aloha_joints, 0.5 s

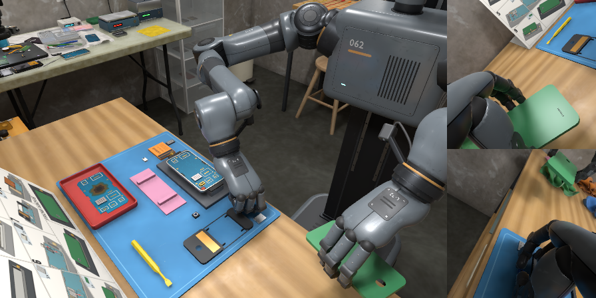R joints 49 57 -49 114 84 -63 -16, 533 -77 810, -2 -3 -100, 27 96 -4, 0, tips 17 36 108, 25 55 110, 6 44 65, -13 42 58. L joints 61 76 -50 105 -102 63 -155, 570 164 911, -1 1 -100, -94 34 1, 67, tips 17 -6 124, 28 -90 125, 6 -90 124, -16 -90 121. Torso joints 520. Camera 933 226 1355, -58 -54 -61, -67 74 -1
[1.066, 1.326, -0.867, 1.830, -1.784, 1.099, -2.710, 0.70, 0.017, -0.006, 0.124, 0.028, -0.090, 0.125, 0.006, -0.090, 0.124, -0.016, -0.090, 0.121, 0.851, 1.003, -0.850, 1.985, 1.471, -1.101, -0.284, 0.00, 0.017, 0.036, 0.108, 0.025, 0.055, 0.110, 0.006, 0.044, 0.065, -0.013, 0.042, 0.058, 0.520]

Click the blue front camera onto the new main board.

[1.066, 1.325, -0.867, 1.830, -1.784, 1.100, -2.710, 0.54, 0.017, -0.019, 0.123, 0.030, -0.083, 0.125, 0.005, -0.086, 0.124, -0.019, -0.089, 0.121, 0.804, 1.158, -0.711, 2.032, 1.637, -1.149, -0.382, 0.00, 0.019, 0.046, 0.103, 0.024, 0.045, 0.104, 0.006, 0.045, 0.063, -0.013, 0.043, 0.057, 0.520]
